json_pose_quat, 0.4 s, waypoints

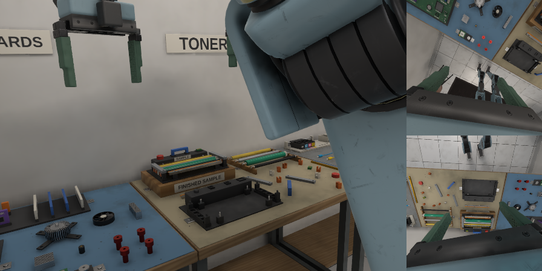R 417 -119 410, 0 0 -100, 0 100 0, 110. L 426 283 387, 0 0 -100, 0 -100 0, 110. Base. Camera -39 534 384, 68 -70 -21, -73 -69 -5
{"right": {"position": [0.417, -0.119, 0.410], "rotation": [0.001, 0.002, 1.000, 0.002], "gripper": 0.110}, "left": {"position": [0.426, 0.283, 0.387], "rotation": [0.000, 1.000, 0.000, 0.001], "gripper": 0.110}, "base": [0.000, 0.000, 0.000]}

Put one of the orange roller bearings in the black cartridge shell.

{"right": {"position": [0.418, -0.131, 0.406], "rotation": [0.002, 0.015, 1.000, 0.002], "gripper": 0.070}, "left": {"position": [0.426, 0.284, 0.386]}}
